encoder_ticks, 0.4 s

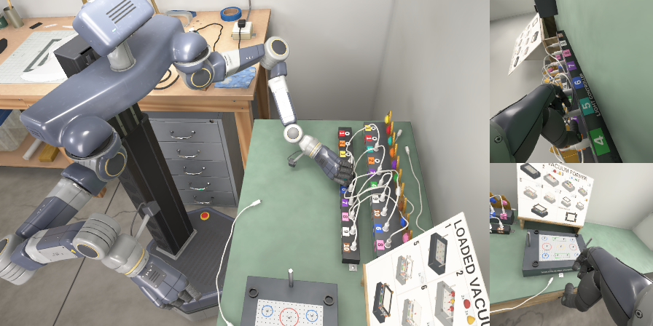R joints 89 81 -64 110 83 -78 33, 439 -353 258, 5 25 -97, 99 -17 0, 17, tips 17 25 106, 17 69 108, 7 44 74, -10 40 66, -22 39 59. L joints 57 76 -126 91 -34 -36 54, 609 279 49, 75 48 -46, -56 82 -7, 17, tips 17 -25 106, 18 -69 107, 7 -43 74, -10 -41 63, -21 -40 57. Torso joints 554. Base. Camera 792 -530 1032, -41 53 -74, 85 51 -11
3061,2965,1318,3300,2996,1159,2419,17,17,25,106,17,69,108,7,44,74,-10,40,66,-22,39,59,2699,2915,615,3085,1662,1634,2661,17,17,-25,106,18,-69,107,7,-43,74,-10,-41,63,-21,-40,57,554,0,0,2048

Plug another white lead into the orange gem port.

3061,2966,1320,3300,2998,1158,2419,17,17,24,106,17,70,108,7,44,74,-10,40,66,-21,39,60,2710,2959,596,3206,1723,1550,2618,17,17,-24,106,17,-70,107,7,-43,74,-10,-41,65,-22,-40,59,553,0,0,2048
